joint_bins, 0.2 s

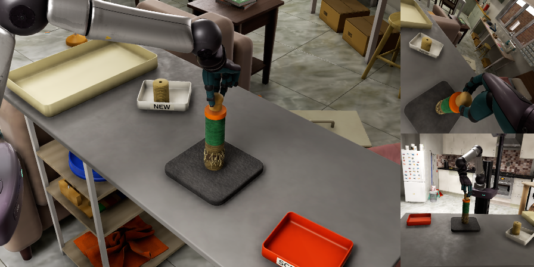R joints -3 34 0 74 34 53 -66, 645 123 247, -1 -3 -100, 61 80 -2, 31, tips 15 24 124, 23 69 125, 6 70 125, -10 41 57, -22 42 51. Torso joints 656. Base. Camera 371 -842 889, 19 78 -60, 97 -24 0

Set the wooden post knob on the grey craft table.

135 155 143 82 116 185 84 42 128 128 128 128 128 128 128 128 128 128 130 127 128 128 128 128 128 128 128
